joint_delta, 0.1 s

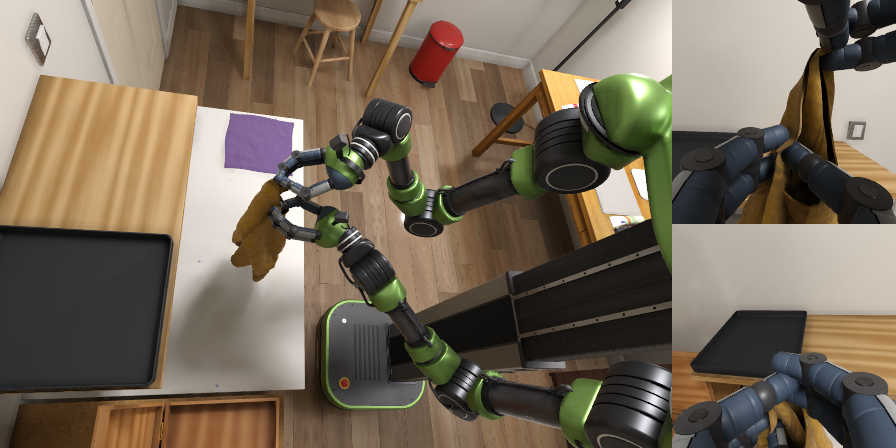R joints 13 12 136 65 -91 72, 589 -173 1400, 92 24 -31, 26 -97 0, 0, tips 0 2 139, 12 0 143, -12 4 145. L joints -42 5 108 21 -18 65, 587 -149 1319, 98 -14 14, -14 -99 0, 0, tips 0 6 147, 12 -5 147, -12 -6 148. Torso joints 816. Base. Camera 649 195 2041, -23 -40 -89, -97 -1 25

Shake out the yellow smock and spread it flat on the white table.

R500500501500500500500t500515490i500486492m500481489 L498501499494501505500t500467478i500525486m500526486
